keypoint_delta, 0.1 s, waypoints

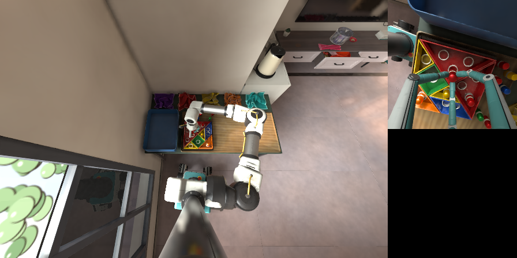R -15 1015 360, 0 100 -1, 26 1 97, 21, tips 0 -16 199, 15 9 199, -14 9 199. Base. Camera 1830, 0 93 36, 100 0 0

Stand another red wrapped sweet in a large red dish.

R500525500504500515497499486t500507498i490494497m510495497 B500500500
